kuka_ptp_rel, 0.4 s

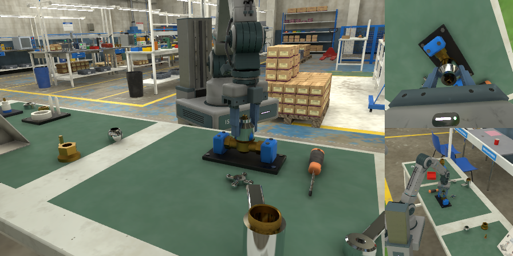R joints 34 26 1 110 -1 45 -30, 458 -254 86, 0 0 -100, 3 100 0, 50. Torso joints 535. Base. Camera 964 -731 325, -80 51 -32, 54 84 -4

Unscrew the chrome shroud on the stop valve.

PTP_REL {A1 8.51, A2 0.55, A3 10.56, A4 -0.10, A5 -6.43, A6 0.47, A7 -40.83}
GRIP(40.0)
